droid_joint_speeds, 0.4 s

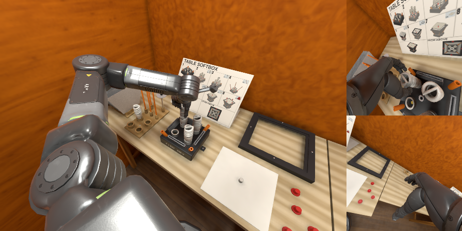R joints 102 59 -52 119 -96 109 -125, 393 -257 1212, 0 0 -100, 100 0 0, 96, tips 15 -12 123, 21 106 124, 4 106 125, -13 107 122, -28 104 102. L joints 105 69 -111 119 55 -92 110, 434 387 953, 0 0 -100, -54 -84 0, 49, tips 15 -15 124, 24 -79 125, 6 -78 125, -10 -40 66, -22 -39 59. Torso joints 299. Base. Head 46 42. Camera 67 60 1394, 48 53 -69, 72 -69 -3

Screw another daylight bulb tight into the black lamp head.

[0.00, 0.00, 0.00, 0.00, 0.00, 0.00, 0.00, 0.00, 0.000, 0.000, 0.000, 0.000, 0.000, 0.000, 0.000, 0.000, 0.000, 0.000, 0.000, 0.000, 0.000, 0.000, 0.000, -0.01, 0.00, 0.00, 0.00, -0.01, 0.00, 0.00, 0.50, 0.000, 0.000, 0.000, 0.000, 0.000, 0.000, 0.000, 0.000, 0.000, 0.000, 0.000, 0.000, 0.000, 0.000, 0.000, 0.000, 0.000, 0.000, 0.000, 0.00, 0.00]
